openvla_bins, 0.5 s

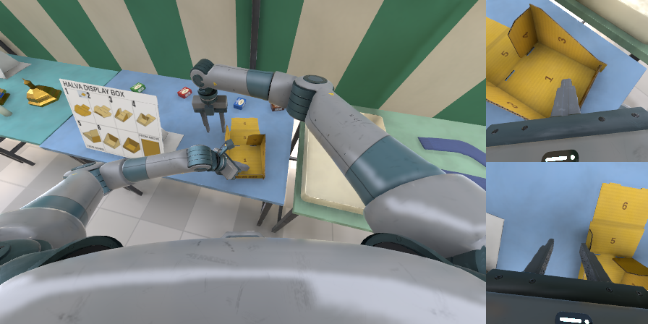R -126 -152 750, 0 52 85, 100 0 -1, 59. L 11 25 713, 56 14 81, 59 62 -51, 0. Base. Head -1 59. Camera 646, 0 -51 -86

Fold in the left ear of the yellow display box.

175 149 127 128 127 128 129 128 128 128 128 128 128 1 128 128 128 128 128
